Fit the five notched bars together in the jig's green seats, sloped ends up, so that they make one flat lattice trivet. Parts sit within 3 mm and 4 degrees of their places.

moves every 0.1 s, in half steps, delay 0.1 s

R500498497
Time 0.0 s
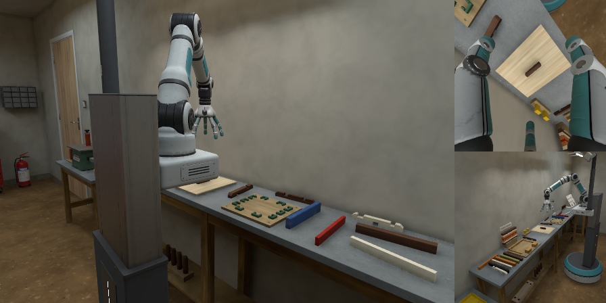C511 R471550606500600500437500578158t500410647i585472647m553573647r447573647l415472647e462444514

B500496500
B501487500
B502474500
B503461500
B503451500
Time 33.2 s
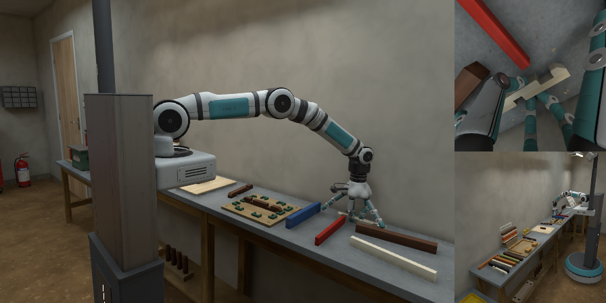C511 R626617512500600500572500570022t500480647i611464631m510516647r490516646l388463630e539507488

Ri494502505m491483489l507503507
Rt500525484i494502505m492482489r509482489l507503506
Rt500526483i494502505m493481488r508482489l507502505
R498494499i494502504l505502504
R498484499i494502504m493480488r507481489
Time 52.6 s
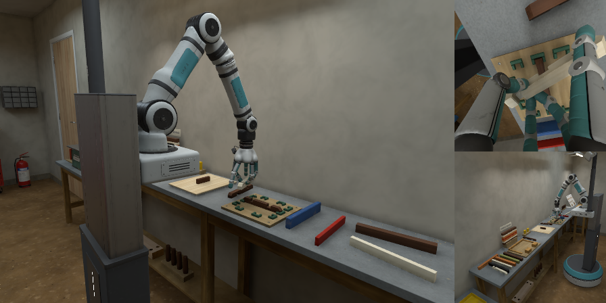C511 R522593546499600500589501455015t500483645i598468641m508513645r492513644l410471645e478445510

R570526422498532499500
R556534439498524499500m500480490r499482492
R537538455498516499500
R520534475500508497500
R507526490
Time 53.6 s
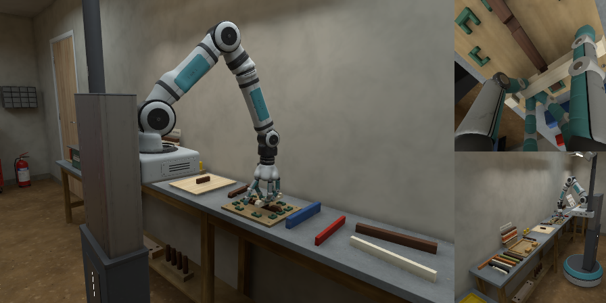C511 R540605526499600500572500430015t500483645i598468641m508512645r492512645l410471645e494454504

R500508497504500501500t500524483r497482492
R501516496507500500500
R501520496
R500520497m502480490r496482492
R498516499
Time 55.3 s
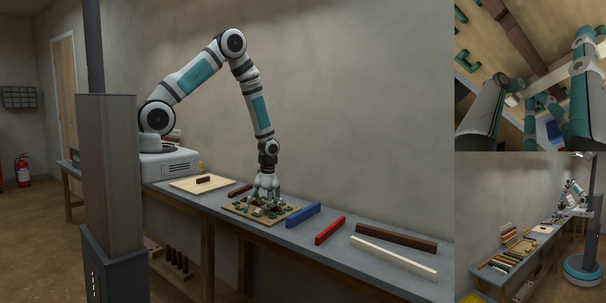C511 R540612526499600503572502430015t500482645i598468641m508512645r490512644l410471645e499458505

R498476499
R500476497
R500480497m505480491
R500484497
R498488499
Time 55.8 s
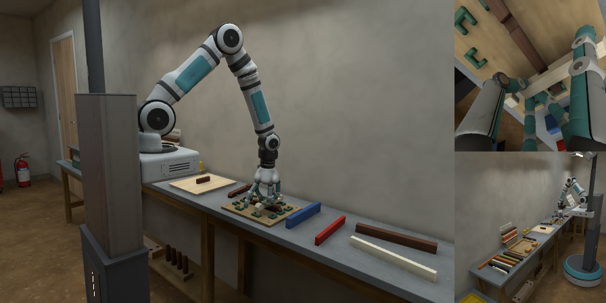C511 R540607526499600503572502430016t500482645i598468641m509512645r490512644l410471645e496455504

R498492499
hold
hold
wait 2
Rr495483494
R498498499
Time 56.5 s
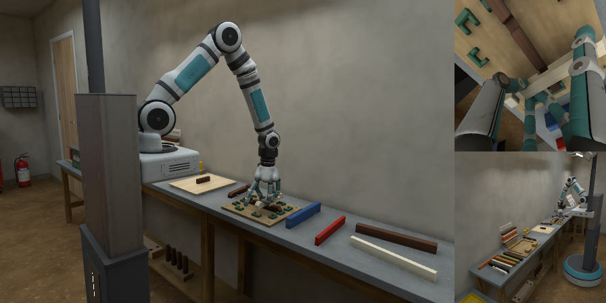C511 R540606526499600503572502430016t500482645i598468641m509512645r490512645l410471645e495454504

hold
hold
R498504499498502499500
R500510497497502500500
R500516497
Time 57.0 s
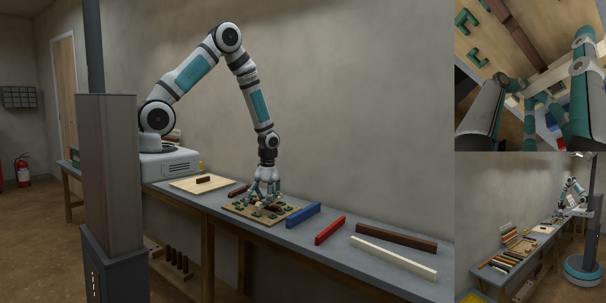C511 R540607526499600501571502429016t500482645i598468641m509512645r490512645l410471645e496455504

R498518499
R498516499
R498514499
R500512497
R500512497
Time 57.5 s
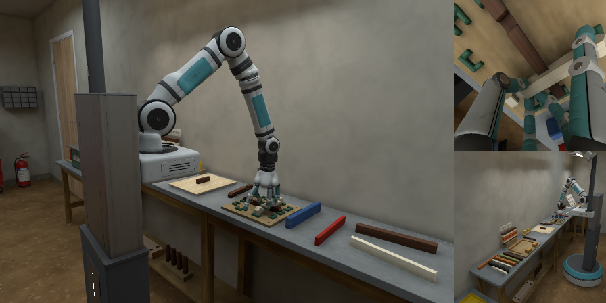C511 R540612526499600501571502430016t500482645i598468641m509512645r489512645l410471645e498458506

R498510499t500525482m505480491
R498508499
hold
hold
R500500500
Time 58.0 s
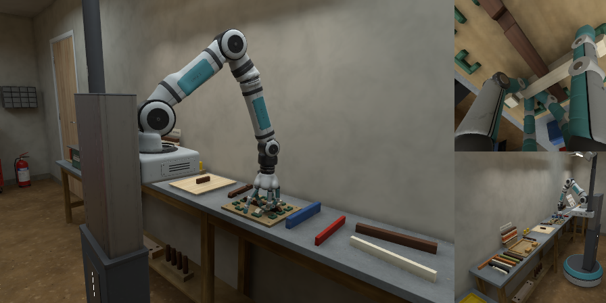C511 R540614526499600501571502430017t500482645i598468641m509512645r489512645l410471645e500459506

Rm505481492r497483492
Rt500520487i501500499m501486494r502489494
R500498500t500507496i501500500m501495498r499495498
Rt500499500m501500500r499500500
Rm501500500r499500500
R498496499m501500500r499500500
Rt500500499i499500501m501500500r499500500
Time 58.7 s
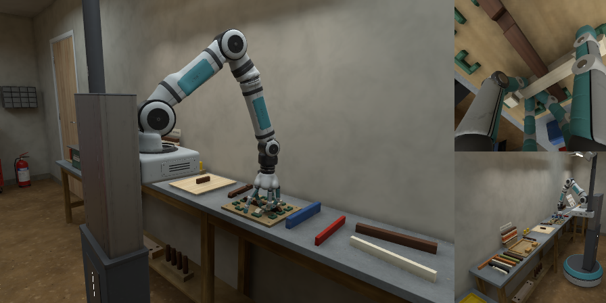C511 R540613526499600501571502430020t500480645i599468641m510514645r489514646l410471645e500459506

R498492499t500498500m502502500r498502500
R500484497t500492500i504498497m507507500r494507500l492497496
R498474499t500487500i508497494m509511500r492512500l487496493
R495458507t500486501i510497492m509512501r492512501l487496492
R492444521t500490501i510497492m507510501r494510501l487496491
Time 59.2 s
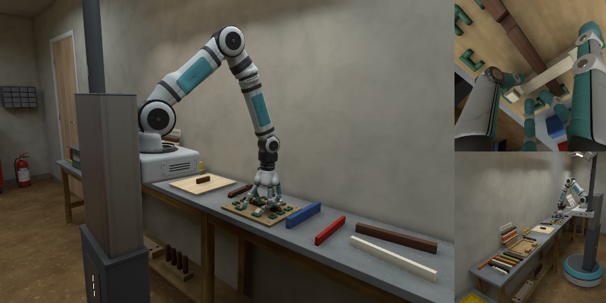C511 R540608526499600501571502430045t500468646i605466636m518523646r481524646l400468639e496455505

R483448552500496500500i507498494l489496492
R474460582498494499500i507498494l492497493
R467474602498494499500i504499496m501502500l496498496
R465484608500494500500l498499498
R465492608502494501500i502499498
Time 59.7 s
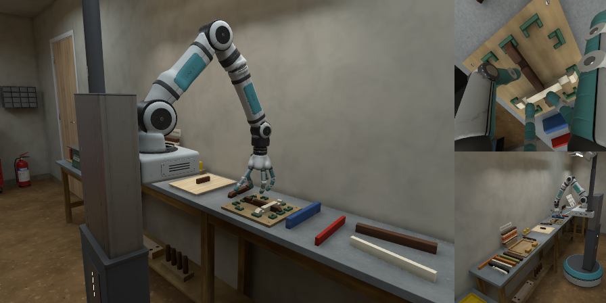C511 R533598546500600500574500433058t500463646i611464631m522529646r478530647l391464633e487451511

R465496608502492501500i502499498
R463500607500492500500i503499497
R463504607500494500500
R467508602500494500500i501500499
R471512592503494500500
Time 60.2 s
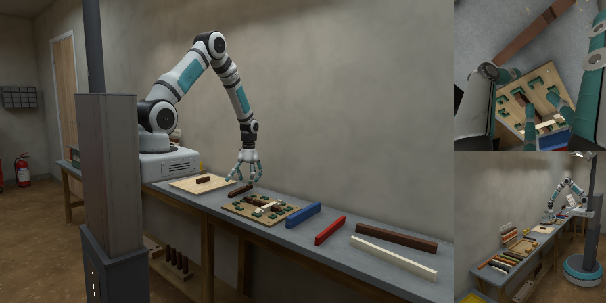C511 R524599577500600499578500438058t500463646i613463629m522530646r478530647l388463630e482457526

R475518573503496500500
R482524553
R489524529502498501500
R495520511
R499510502
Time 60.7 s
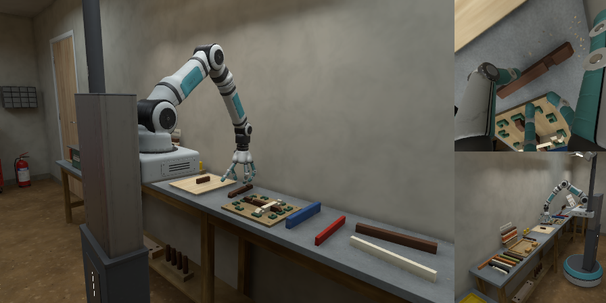C511 R519605593500600500580500440058t500463646i613463629m522530646r478530647l388463630e480466538

hold
hold
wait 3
R501496496
hold
hold
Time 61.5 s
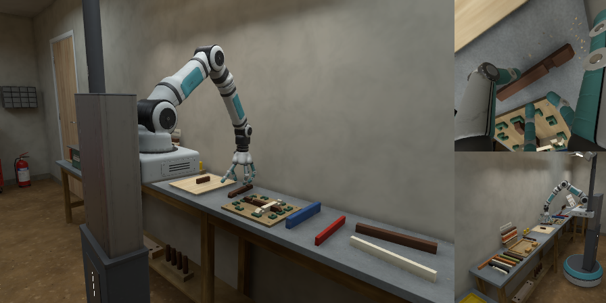C511 R519606593500600500580500440058t500463646i613463629m522530646r478530647l388463630e481466538

hold
R500506497t500503500m498498500r502497500
R500514497t500506500m496495500r504495500
R498524496t500509500m494493500r506492500
R498532496501500498500t500511500m494491500r507491500
R498534496t500511500m493491500r507490500
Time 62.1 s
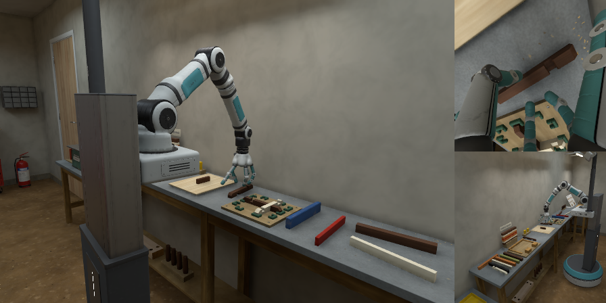C511 R519609593500600500580500440047t500468646i613463629m519526646r481525647l388463630e481468539

R498530496t500511500m493490500r507490500
R500520497t500511500m493491500r505494500
R501512498t500506497i498500502m496495497r504495497l500501500
Rt500514490i495502505m493490492r508488491l503501502
Rt500522484i494502505m490484487r512482486l506502505
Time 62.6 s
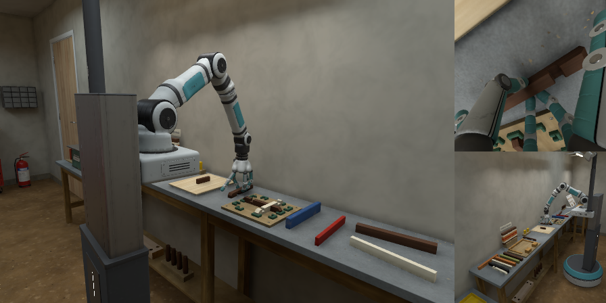C511 R518616593500600500580500440021t500481647i612463630m510515646r490515647l389464631e483473541

Ri493502506m491484489r510482488l506502505
Rt500522485i494502505m493484490l505501504
Rt500523485i494502505m494484491r507482489l503501502
Ri494502505r506482489
R500496497i496501503m495484491
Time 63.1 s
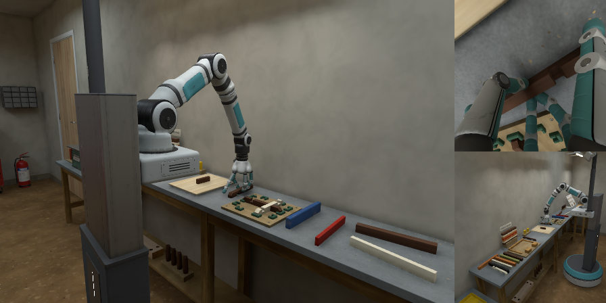C511 R518617593500600500580500440017t500482645i603467638m507514644r493514645l399467639e483473541

R498482499r506481489l503501502
R498464496500498500500m496483490r505481489l505501503
R506440485500484500500
R518424471500468500500
R534434448500448500500r504480489l502501501
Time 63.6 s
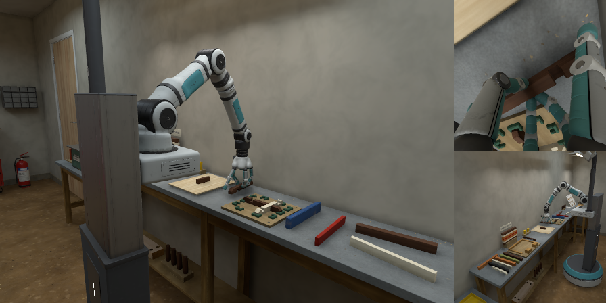C511 R519607591501600500585500447017t500482645i600467640m508514644r492514645l404468642e481464536

R548456429499432502500
R552474424499426502500m497483491l502501501
R551486426498426499500t500524484m498483491r504480489l503501501
R549494427498426499500
R549500427500424500500r503480489l503501501
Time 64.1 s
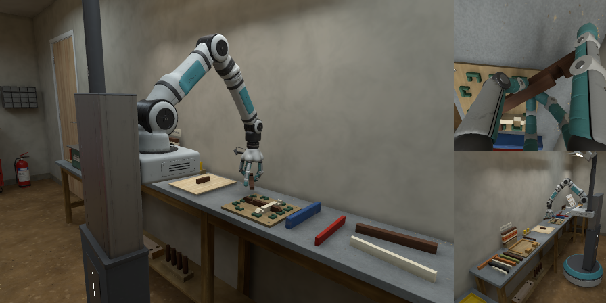C511 R532598573500600500599500510017t500482645i600467640m508514644r492514645l408470644e486458524

R552504424500426500500t500523484m499483491l503501501
R552508424498432499500
R545516434498446499500
R536522447500460500500t500524484r502480490
R523522465500476500500m500483492r501480490
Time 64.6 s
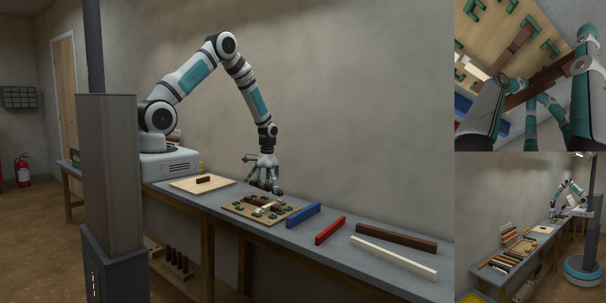C511 R545601555500600500578500563017t500482645i600467640m508514644r492514645l411471645e493459517

R510520483498488499500
R502510494
hold
hold
Rm501483492r500479490
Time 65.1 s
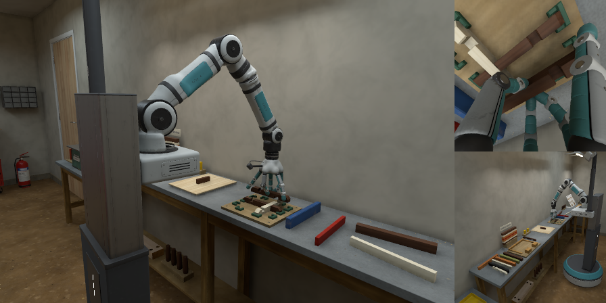C511 R548605550500600499570500572017t500482645i600467640m508514644r492514645l411471645e496461516

R500500497
R500508497499500502500
R500516500498498503500m502483493r499479490
R500520500498498503500
R500520497
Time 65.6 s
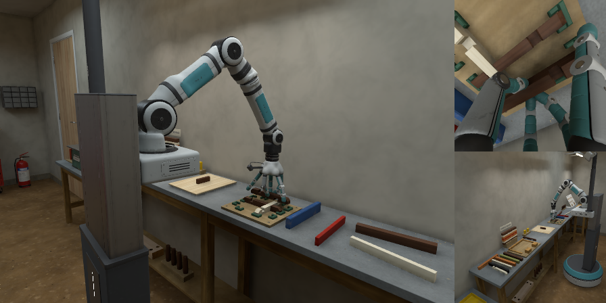C511 R548608550498600498569503572017t500482645i600467640m508514644r491513645l411471645e498464518

R500516497m503482492
R500514497
R498512499
R498510499t500524483m504483493r498479490
R500510497
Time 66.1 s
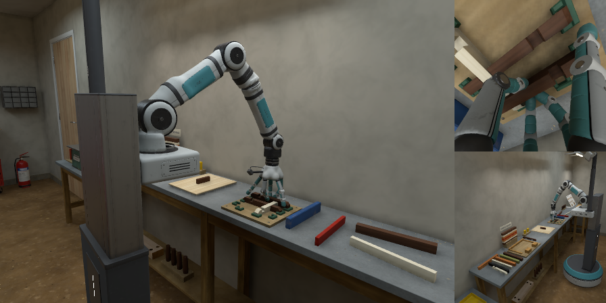C511 R548613550498600498569503572017t500482645i600467640m508514644r491513645l411471645e500467519

R500508497
hold
Rt500525483m505483493r497479490
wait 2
Rt500513492m500493497r500490495
R498498499t500500499m499500500r501500500
Rt500499500m501500500r499500500
R500496497m501500500r499500500
